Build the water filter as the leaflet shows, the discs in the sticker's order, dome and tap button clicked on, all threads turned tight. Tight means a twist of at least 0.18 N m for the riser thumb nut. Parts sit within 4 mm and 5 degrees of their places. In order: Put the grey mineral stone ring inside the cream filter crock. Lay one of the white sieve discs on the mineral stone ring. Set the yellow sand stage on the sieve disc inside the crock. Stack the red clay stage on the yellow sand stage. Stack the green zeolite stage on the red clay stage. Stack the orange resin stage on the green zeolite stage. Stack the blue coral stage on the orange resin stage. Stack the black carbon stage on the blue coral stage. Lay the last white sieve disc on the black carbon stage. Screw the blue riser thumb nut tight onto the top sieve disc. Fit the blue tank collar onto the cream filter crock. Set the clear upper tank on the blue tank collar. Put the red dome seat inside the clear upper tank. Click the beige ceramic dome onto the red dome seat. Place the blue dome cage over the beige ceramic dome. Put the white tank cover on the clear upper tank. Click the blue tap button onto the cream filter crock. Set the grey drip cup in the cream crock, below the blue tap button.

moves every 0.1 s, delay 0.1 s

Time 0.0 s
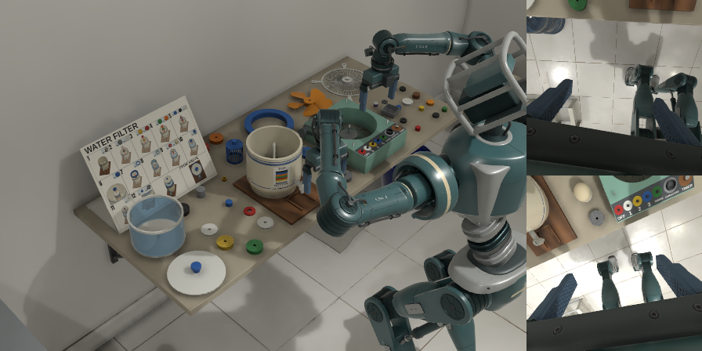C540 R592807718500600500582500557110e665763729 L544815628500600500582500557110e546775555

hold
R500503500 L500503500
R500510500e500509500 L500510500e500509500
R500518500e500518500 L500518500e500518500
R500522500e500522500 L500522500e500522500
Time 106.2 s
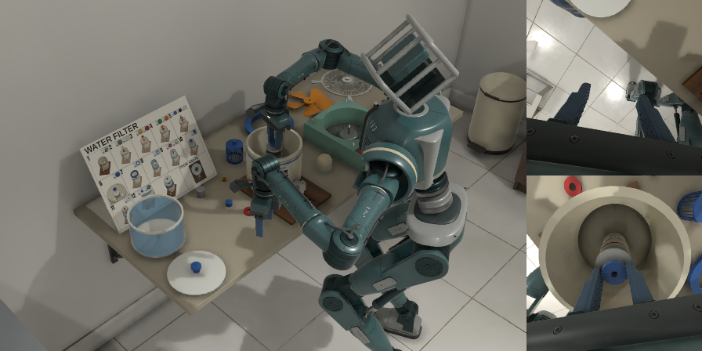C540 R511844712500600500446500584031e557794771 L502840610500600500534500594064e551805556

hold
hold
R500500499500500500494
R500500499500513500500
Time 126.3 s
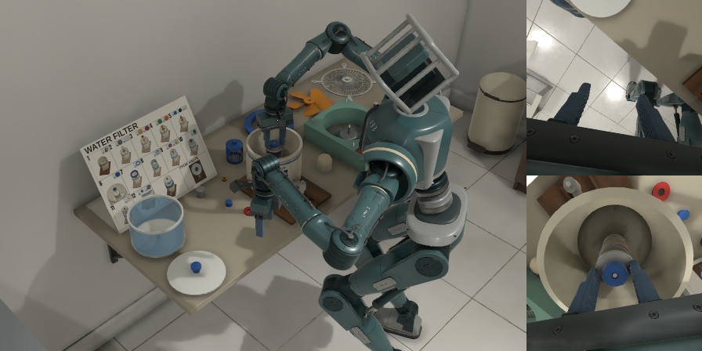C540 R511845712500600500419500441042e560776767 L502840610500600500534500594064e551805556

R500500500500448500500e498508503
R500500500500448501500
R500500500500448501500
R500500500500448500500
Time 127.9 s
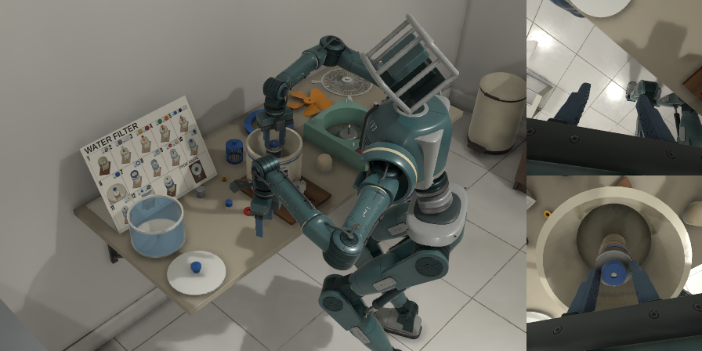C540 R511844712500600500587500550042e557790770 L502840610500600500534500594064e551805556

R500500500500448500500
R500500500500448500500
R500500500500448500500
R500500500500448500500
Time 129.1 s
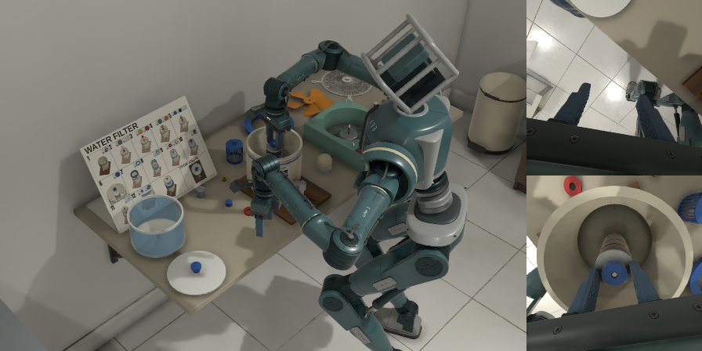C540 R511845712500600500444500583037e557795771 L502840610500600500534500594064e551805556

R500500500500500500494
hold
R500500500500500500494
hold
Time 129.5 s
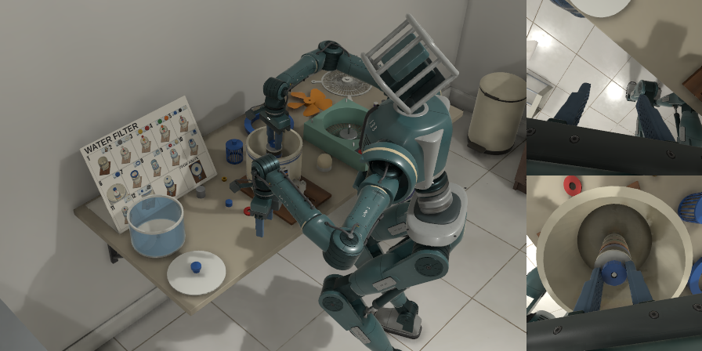C540 R511845712500600500444500583032e557795771 L502840610500600500534500594064e551805556

R500500500500500500494
hold
R500500500500512500500
R500500500500534500500
R500500500500548500500
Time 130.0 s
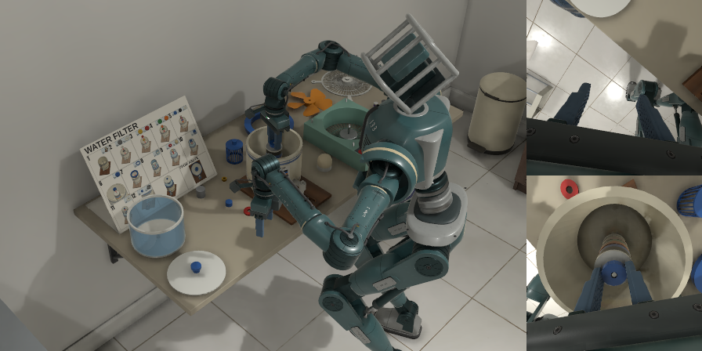C540 R511845712500600500457500590031e557795771 L502840610500600500534500594064e551805556

R500500500500552500500
R500500500500553499500
R500500500500554499500e501493499
R500500500500554500500
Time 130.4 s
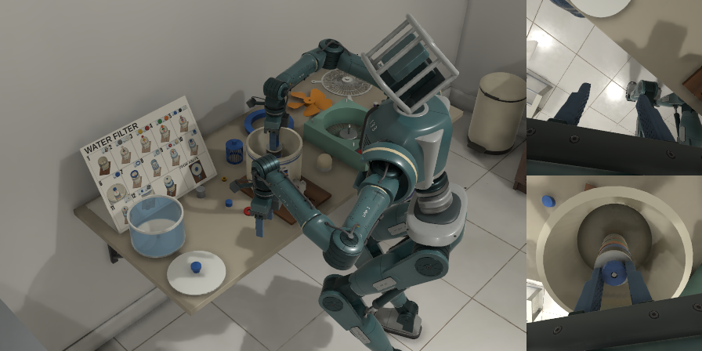C540 R511845712500600500533500594031e557793771 L502840610500600500534500594064e551805556

R501500500500553500500
R501500500500553500500
R501500500500553499500
R501500500500553499500e501492498
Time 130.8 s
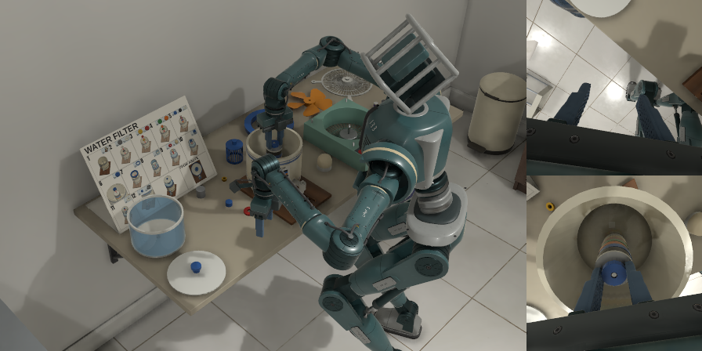C540 R510845712500600500595500533031e558790771 L502840610500600500534500594064e551805556

R501500500500554499500
R501500500500554499500
R501500500500553499500
R501500500500553499500
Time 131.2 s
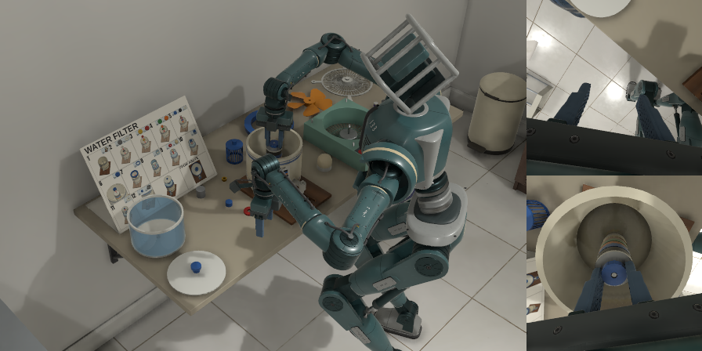C540 R510845712499600500589500455031e558787770 L502840610500600500534500594064e551805556

R501500500500553499500e502490497
R501500500500553499500
R501500500500554499500
R501500500500542499500
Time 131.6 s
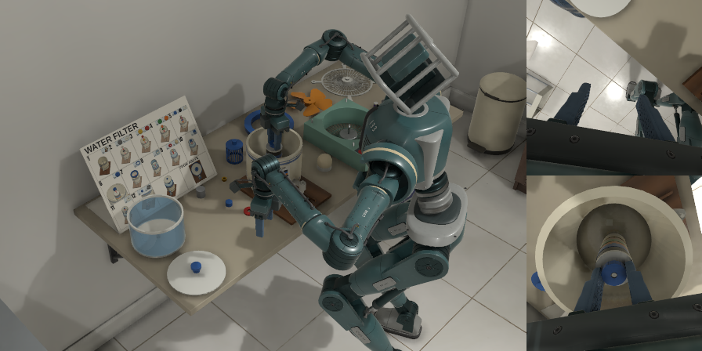C540 R510845712500600500539500408031e559784769 L502840610500600500534500594064e551806556

R501500500500521500500
hold
R500500500500500500504
hold
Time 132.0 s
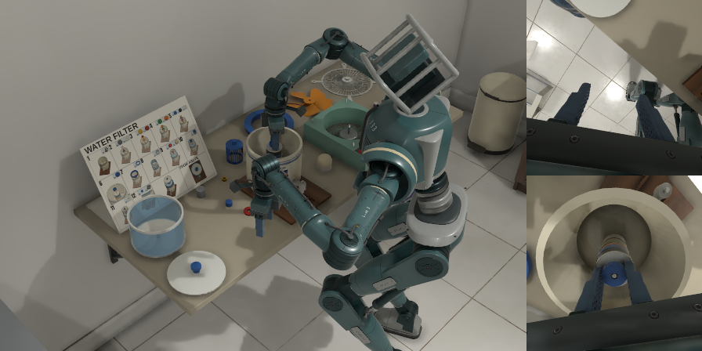C540 R511845712500600500512500401030e559782769 L502840610500600500534500594064e551806556

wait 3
R500500500500521500500
R500500500500543500500
R500500500500552499504
R500500500500549499500e502489495
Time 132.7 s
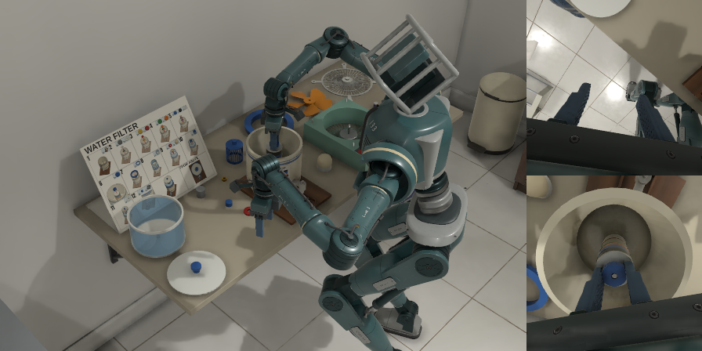C540 R511845712500600500462500407029e560780768 L502840610500600500534500594064e551805556

R500500500500531500500
R500500500500512500500
hold
hold
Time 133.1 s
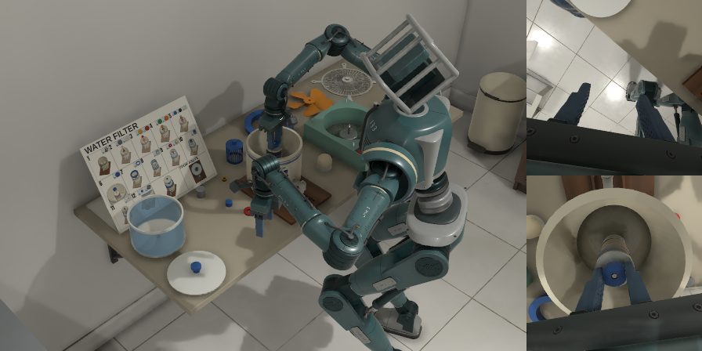C540 R511845712500600500439500420029e560778767 L502840610500600500534500594064e551805556

hold
hold
R500500500500502500513
hold
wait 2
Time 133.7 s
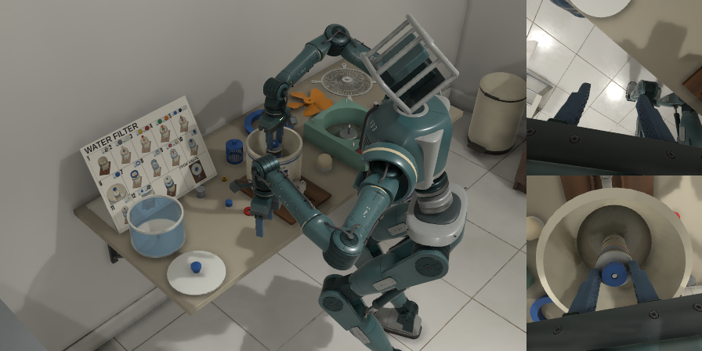C540 R511845712500600500438500421042e560778767 L502840610500600500534500594064e551805556

R500494500
R500484500500499500500
R501473506500495500495
R503466517500489500500
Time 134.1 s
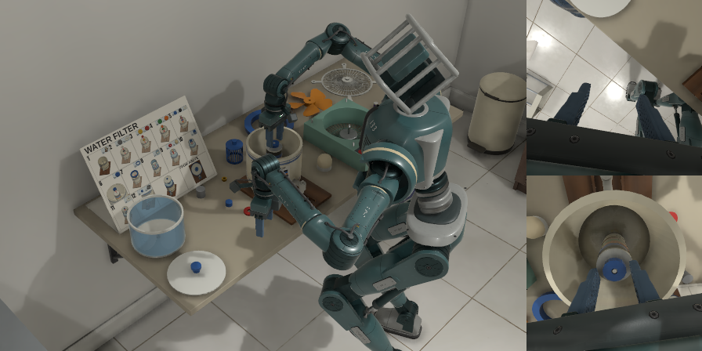C540 R511838713500600500441500420037e562775768 L502840610500600500534500594064e551805556

R504469530500485500500
R505480541500483500500
R505495547500482500500
R505509549500482500500
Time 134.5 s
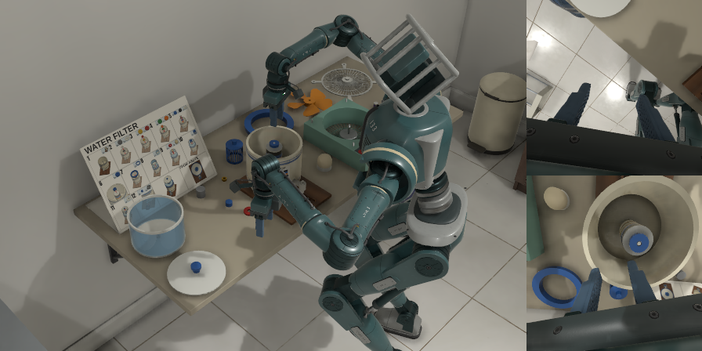C540 R513829726500600500459500409037e567774775 L502840610500600500534500594064e551805556

R504520546500483500500
R503527543501483500500
R502532540501482500500e514517521
R501536537500482500500
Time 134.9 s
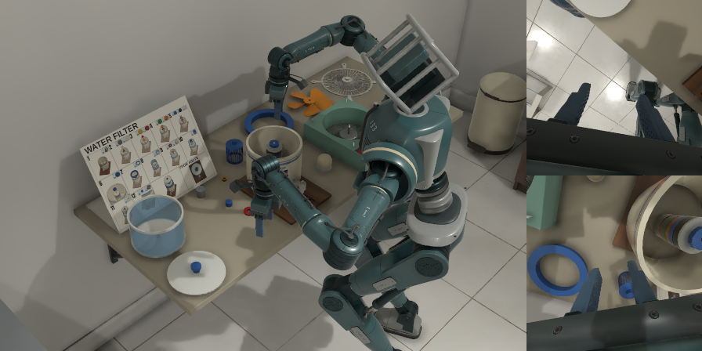C540 R515838746500600500484500401037e575781788 L502840610500600500534500594064e551805556

R501538534500483500500
R501539533500483500500
R501539532500482501500
R501540531500482501500
